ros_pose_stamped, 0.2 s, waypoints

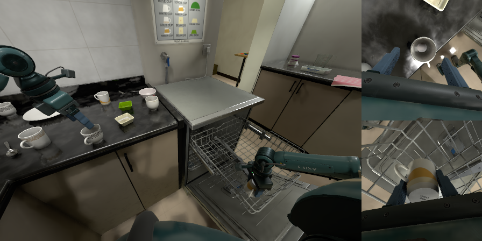R 288 -418 631, -11 -7 -99, 97 -25 -8, 57. L 526 238 969, 19 -17 -97, -66 -75 1, 87. Base. Head -14 37. Camera 114 -21 1225, 78 -19 -60, -24 -97 0
right_pose: {position: {x: 0.2879, y: -0.4183, z: 0.6311}, orientation: {x: -0.787, y: -0.613, z: 0.064, w: 0.004}}
right_gripper: {position: 0.0574}
left_pose: {position: {x: 0.5259, y: 0.2380, z: 0.9686}, orientation: {x: 0.927, y: -0.352, z: 0.119, w: 0.049}}
left_gripper: {position: 0.0873}
base: {forward: 0.0000, left: 0.0000, turn_left: 0.000}
head: {pan: -0.245, tilt: 0.645}

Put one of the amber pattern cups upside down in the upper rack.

right_pose: {position: {x: 0.2875, y: -0.4182, z: 0.6263}, orientation: {x: -0.787, y: -0.614, z: 0.063, w: 0.005}}
right_gripper: {position: 0.0520}
left_pose: {position: {x: 0.5260, y: 0.2364, z: 0.9626}, orientation: {x: 0.927, y: -0.352, z: 0.119, w: 0.049}}
base: {forward: -0.0001, left: 0.0000, turn_left: 0.000}
head: {pan: -0.242, tilt: 0.645}
